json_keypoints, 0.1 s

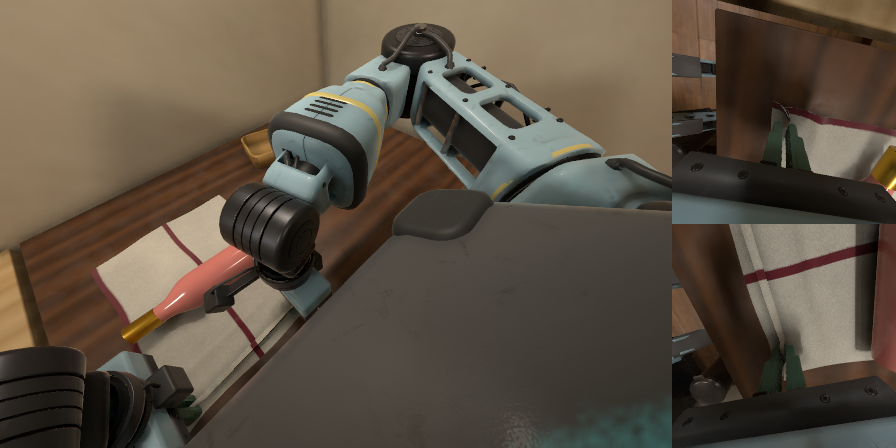R 323 -103 833, -1 0 -100, 100 -1 -1, 7. L 319 96 833, 0 0 -100, 100 0 0, 7. Base. Camera 190 -54 1216, 42 -43 -80, -72 -69 0
{"right": {"points": [323.4, -103.9, 953.1, 308.9, -103.3, 833.2, 336.3, -103.6, 833.1]}, "left": {"points": [318.9, 96.2, 953.2, 332.8, 95.7, 833.3, 306.0, 95.8, 833.2]}, "base": [0.0, 0.0, 0.000]}

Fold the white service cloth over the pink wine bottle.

{"right": {"points": [328.8, -103.9, 967.1, 316.0, -103.4, 847.2, 340.5, -103.7, 847.1]}, "left": {"points": [325.6, 96.0, 966.2, 338.8, 95.6, 846.3, 314.1, 95.6, 846.1]}, "base": [-0.1, -0.1, 0.000]}
